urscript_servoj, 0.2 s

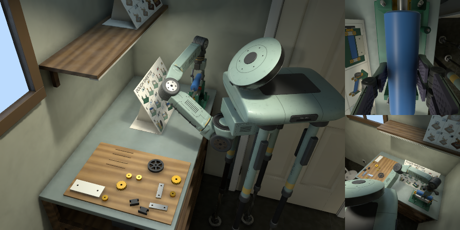R joints 30 118 69 93 59 108 -18, 271 -451 182, 0 1 -100, -91 42 0, 43. Torso joints 585. Base. Camera 653 1026 1082, -13 -78 -61, -99 14 3
servoj([0.5253, 2.0597, 1.1983, 1.6194, 1.0338, 1.8814, -0.3169])
rq_move(165)
set_torso([0.585])
set_base([0.000, 0.000, 0.0000])

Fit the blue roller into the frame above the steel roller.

servoj([0.5328, 2.0601, 1.2018, 1.6091, 1.0426, 1.8782, -0.3061])
rq_move(185)
set_base([0.000, 0.000, 0.0001])
